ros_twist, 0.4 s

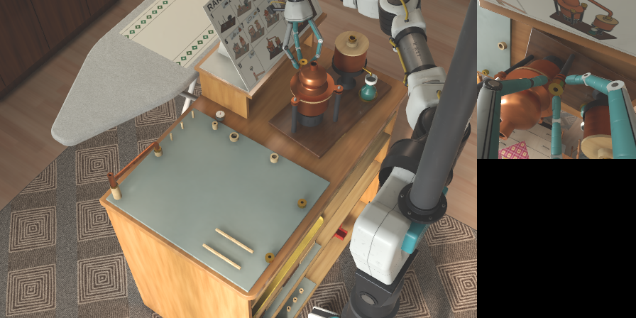R 544 -519 186, -28 22 -93, -23 -96 -15, 35, tips 0 -24 199, 20 12 199, -21 12 199. Base. Camera -146 678 1615, 37 -45 -81, -81 -58 -4

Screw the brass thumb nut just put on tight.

twist: {linear: {x: 0.000, y: -0.001, z: 0.000}, angular: {x: 0.62, y: -0.47, z: 2.06}}
gripper: {position: 0.035}
thumb: {thumb_x: 0.000, thumb_y: -0.002, thumb_z: 0.003}
index: {index_x: 0.000, index_y: 0.000, index_z: 0.000}
middle: {middle_x: 0.000, middle_y: 0.000, middle_z: 0.000}
cmd_vel: {linear: {x: 0.000, y: 0.000}, angular: {z: 0.000}}
